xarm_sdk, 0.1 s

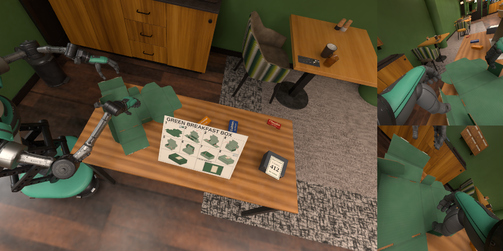R 661 -197 125, 17 -2 -98, 66 75 10, 35, tips 15 22 125, 21 72 125, 4 72 125, -12 73 122, -28 74 109. L 645 52 183, 20 -36 -91, -97 7 -24, 70, tips 15 -4 125, 21 -89 126, 4 -90 125, -13 -90 122, -28 -92 108. Base. Camera 566 -849 1065, 31 38 -87, 86 -51 9
right.set_servo_cartesian([661.1, -196.9, 124.8, 174.4, 8.3, 137.8])
right.set_gripper_position(306)
right.move_thumb(15.3, 22.0, 124.5)
right.move_index(20.9, 71.6, 125.2)
right.move_middle(4.5, 71.5, 125.0)
right.move_ring(-12.5, 72.5, 121.8)
right.move_little(-28.0, 74.4, 109.1)
left.set_servo_cartesian([644.7, 51.5, 183.1, -165.5, -19.8, -98.9])
left.set_gripper_position(619)
left.move_thumb(14.8, -4.5, 124.7)
left.move_index(21.0, -89.4, 125.6)
left.move_middle(4.2, -89.5, 125.4)
left.move_ring(-12.7, -89.5, 121.8)
left.move_little(-27.7, -91.8, 108.2)
base.move(0.0, 0.0, 0.0)

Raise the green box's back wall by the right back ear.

right.set_servo_cartesian([669.7, -214.4, 124.2, 176.9, 13.8, 148.8])
right.move_thumb(15.5, 21.7, 124.8)
right.move_index(20.9, 71.7, 125.5)
right.move_middle(4.5, 71.4, 125.0)
right.move_ring(-12.5, 72.2, 121.8)
right.move_little(-27.9, 74.7, 109.1)
left.set_servo_cartesian([634.5, 5.9, 179.9, -168.4, -18.6, -101.8])
left.set_gripper_position(621)
left.move_thumb(15.1, -4.4, 124.8)
left.move_index(20.9, -89.4, 125.7)
left.move_middle(4.2, -89.7, 125.4)
left.move_ring(-12.8, -89.4, 121.8)
left.move_little(-27.8, -92.3, 108.3)
